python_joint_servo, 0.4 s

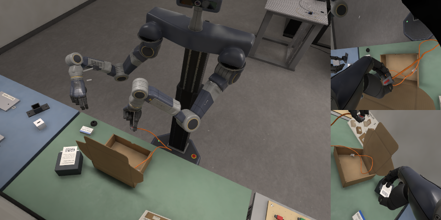R joints 76 42 -35 90 71 -102 -53, 424 -421 299, 10 9 -99, 78 61 14, 30, tips 15 24 125, 24 69 125, 7 69 125, -10 40 66, -22 40 59. L joints -22 60 -30 78 36 -115 -83, 454 -100 340, 56 16 -82, 61 58 54, 15, tips 15 -29 124, 24 -60 125, 6 -59 125, -10 -43 56, -22 -42 51. Torso joints 770. Base. Camera 947 240 1174, -61 -23 -76, -43 90 7
right.servo_j([1.331, 0.740, -0.612, 1.578, 1.237, -1.774, -0.921])
right.gripper.move(0.030)
right.move_thumb(0.015, 0.024, 0.125)
right.move_index(0.024, 0.069, 0.125)
right.move_middle(0.007, 0.069, 0.125)
right.move_ring(-0.010, 0.040, 0.066)
right.move_little(-0.022, 0.040, 0.059)
left.servo_j([-0.388, 1.042, -0.526, 1.357, 0.632, -2.011, -1.447])
left.gripper.move(0.015)
left.move_thumb(0.015, -0.029, 0.124)
left.move_index(0.024, -0.060, 0.125)
left.move_middle(0.006, -0.059, 0.125)
left.move_ring(-0.010, -0.043, 0.056)
left.move_little(-0.022, -0.042, 0.051)
torso.move(0.770)
base.move(0.000, 0.000, 0.000)

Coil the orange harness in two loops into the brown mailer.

right.servo_j([1.333, 0.739, -0.611, 1.577, 1.237, -1.774, -0.924])
right.move_little(-0.021, 0.040, 0.059)
left.servo_j([-0.251, 1.315, -0.800, 1.434, 1.203, -2.020, -0.775])
left.gripper.move(0.000)
left.move_thumb(0.017, -0.048, 0.118)
left.move_index(0.022, -0.052, 0.122)
left.move_middle(0.006, -0.049, 0.121)
left.move_ring(-0.010, -0.044, 0.055)
left.move_little(-0.021, -0.042, 0.051)
